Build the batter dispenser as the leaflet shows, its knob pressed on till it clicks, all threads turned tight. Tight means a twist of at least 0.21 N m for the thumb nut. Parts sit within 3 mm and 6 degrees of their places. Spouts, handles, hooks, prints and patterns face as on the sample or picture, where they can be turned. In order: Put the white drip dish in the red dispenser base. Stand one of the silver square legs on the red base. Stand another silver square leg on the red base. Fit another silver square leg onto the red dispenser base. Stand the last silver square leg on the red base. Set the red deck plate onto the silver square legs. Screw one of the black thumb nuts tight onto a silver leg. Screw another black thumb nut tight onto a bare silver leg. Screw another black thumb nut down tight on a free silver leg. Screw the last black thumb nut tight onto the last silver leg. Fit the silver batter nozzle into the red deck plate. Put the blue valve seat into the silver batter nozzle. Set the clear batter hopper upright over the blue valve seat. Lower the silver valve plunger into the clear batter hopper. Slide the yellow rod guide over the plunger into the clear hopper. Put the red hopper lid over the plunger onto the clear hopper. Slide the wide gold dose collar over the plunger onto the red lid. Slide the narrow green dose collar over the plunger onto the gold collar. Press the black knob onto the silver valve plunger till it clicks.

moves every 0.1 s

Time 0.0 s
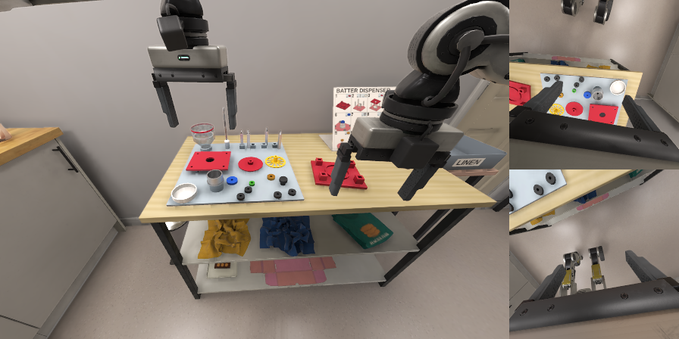C537 R550554300500600500600500490110e611510263 L473533327500600500400500509110e415492285 E506536

hold
R500498500 L500498500
R500492500e500492500 L500492500e500492500
R500483500e500483500 L500483500e500483500
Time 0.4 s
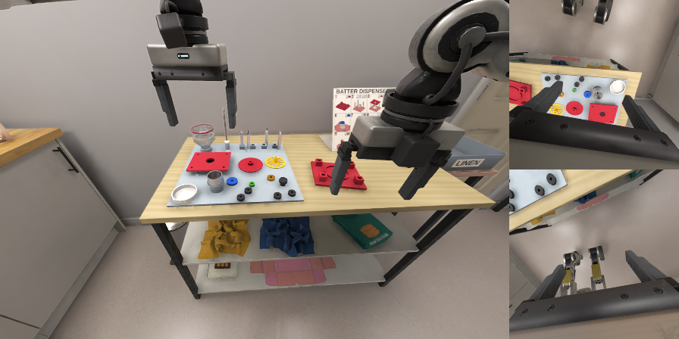C537 R550554299500600500600500490110e611510263 L473533326500600500400500509110e415491285 E506536

R500477500e500478500 L500477500e500478500
R500474500e499477500 L500474500e501477500
R500475500e499477500 L500476500e501478500
R500478500e500479500 L500478500e500479500
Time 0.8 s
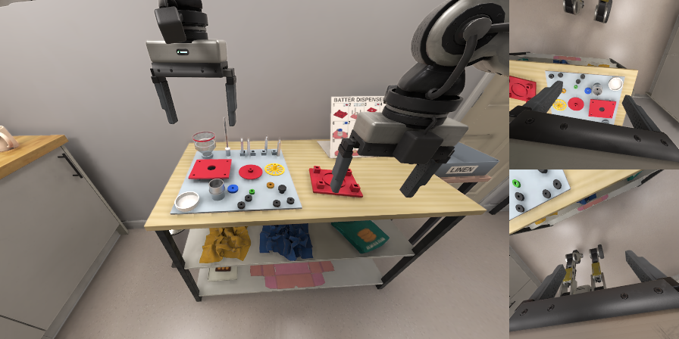C537 R550552300500600500600500490110e611510263 L473532327500600500400500509110e416492285 E506536

R500481500e500480500 L500480500e500479500
R500481500e500480500 L500480500e500479500
R500481500e500480500 L500481500e500480500
R500485500e501482500 L500485500e499482501
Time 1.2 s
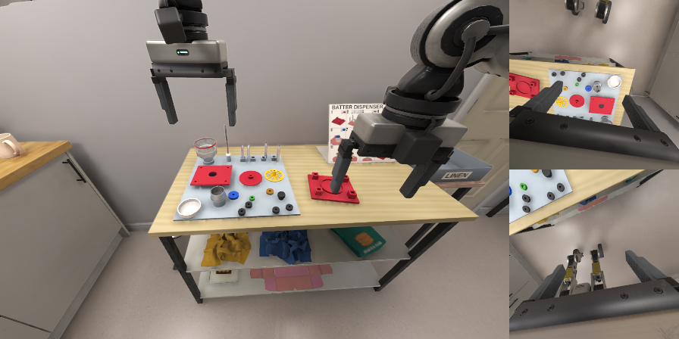C537 R550553300500600500600500490110e611511263 L473532327500600500400500509110e416492285 E506536

R500493500e501489500 L500493500e498489501
hold
hold
hold
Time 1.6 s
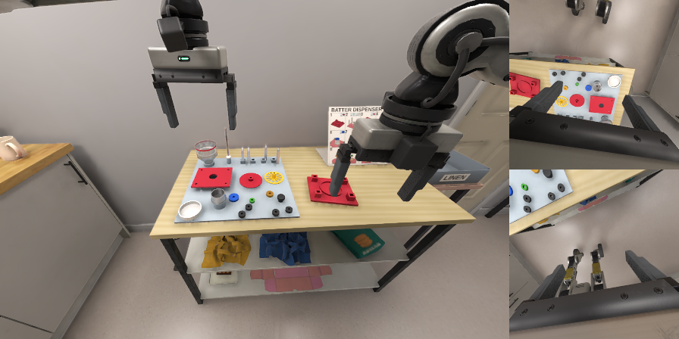C537 R550554300500600500600500490110e611510263 L473534327500600500400500509110e415492285 E506536

hold
E501500
E514501
E541503
E574506
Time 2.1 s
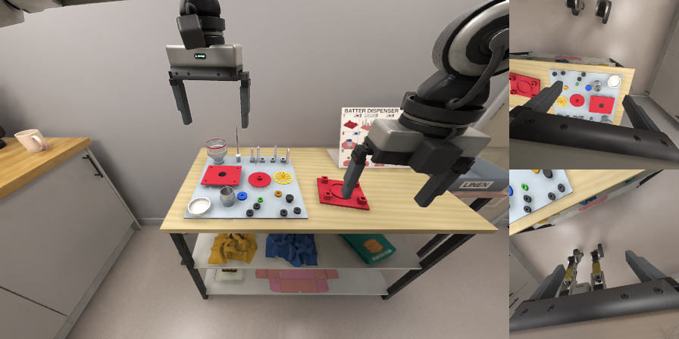C537 R557554294500600500598500481110e614510252 L483533329500600500402500519110e422491293 E511537

E598508
E604508
E589507
E558505
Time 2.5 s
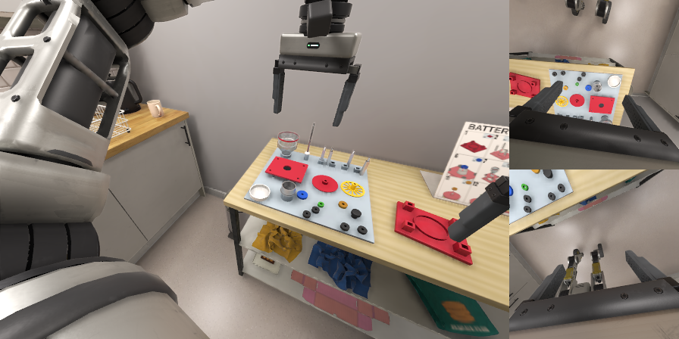C539 R581553265500600500582500442110e616509203 L528532326500600500418500557110e457491319 E535539

hold
hold
hold
hold
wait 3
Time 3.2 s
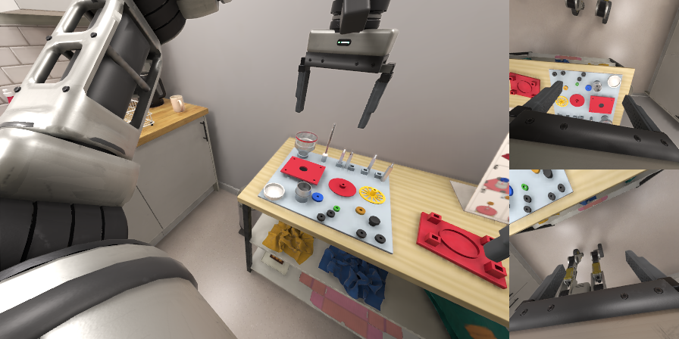C540 R584553260500600500578500437110e615509195 L534532324500600500422500562110e463490321 E539539

B500500495
B500500484
B500500472
R501500499 L501500499 B500500461
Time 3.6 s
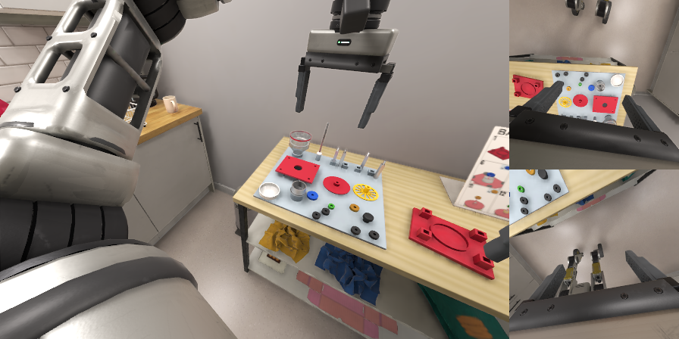C540 R584553260500600500578500437110e615509195 L534532324500600500422500562110e463490321 E539539

B500500451
L501500500 B500500442
R500500499 L501500500 B500500435
L501500499 B500500429
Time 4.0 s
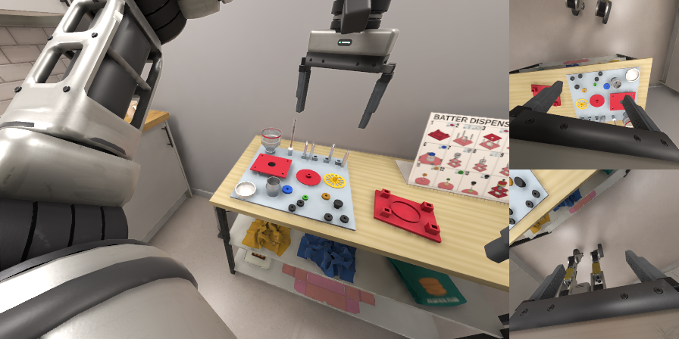C540 R584553259500600500578500437110e615509195 L535532324500600500422500562110e464490321 E539539

B500500426
B500500425
B500500425
B500500427
